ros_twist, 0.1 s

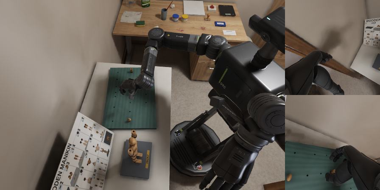R 502 -303 177, 3 -5 -100, 57 -82 6, 43, tips 15 18 124, 24 75 125, 7 76 125, -10 40 66, -21 39 60. L 434 264 527, 0 0 -100, -87 -50 0, 96, tips 15 12 123, 21 -106 124, 4 -106 125, -13 -107 122, -28 -104 102. Base. Camera 649 271 1050, -22 -51 -83, -91 41 -1

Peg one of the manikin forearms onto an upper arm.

right_twist: {linear: {x: -0.085, y: -0.174, z: -0.146}, angular: {x: -0.04, y: -0.03, z: -0.43}}
right_gripper: {position: 0.043}
right_thumb: {thumb_x: 0.000, thumb_y: 0.000, thumb_z: 0.000}
right_index: {index_x: 0.000, index_y: 0.000, index_z: 0.000}
right_middle: {middle_x: 0.000, middle_y: 0.000, middle_z: 0.000}
right_ring: {ring_x: 0.000, ring_y: 0.000, ring_z: 0.000}
right_little: {little_x: 0.000, little_y: 0.000, little_z: 0.000}
left_twist: {linear: {x: 0.000, y: 0.000, z: 0.000}, angular: {x: 0.00, y: 0.00, z: 0.00}}
left_gripper: {position: 0.096}
left_thumb: {thumb_x: 0.000, thumb_y: 0.000, thumb_z: 0.000}
left_index: {index_x: 0.000, index_y: 0.000, index_z: 0.000}
left_middle: {middle_x: 0.000, middle_y: 0.000, middle_z: 0.000}
left_ring: {ring_x: 0.000, ring_y: 0.000, ring_z: 0.000}
left_little: {little_x: 0.000, little_y: 0.000, little_z: 0.000}
cmd_vel: {linear: {x: 0.000, y: 0.000}, angular: {z: 0.00}}
